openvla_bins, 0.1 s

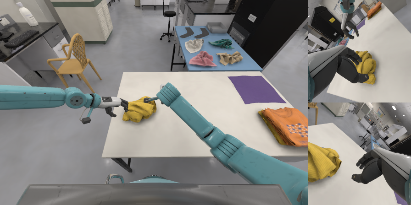R 50 -21 639, 1 51 86, 10 -86 50, 30, tips 15 24 124, 21 69 125, 4 69 126. L -180 52 601, 11 56 82, -87 46 -20, 46, tips 15 -16 124, 21 -77 125, 4 -78 125. Base. Head 0 52. Camera 1445, 0 -62 -79

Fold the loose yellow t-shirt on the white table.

123 125 133 125 131 132 80 128 128 128 128 128 128 128 128 128 126 128 134 127 132 137 123 128 128 128 128 128 128 128 128 128 128 128 128 128 128
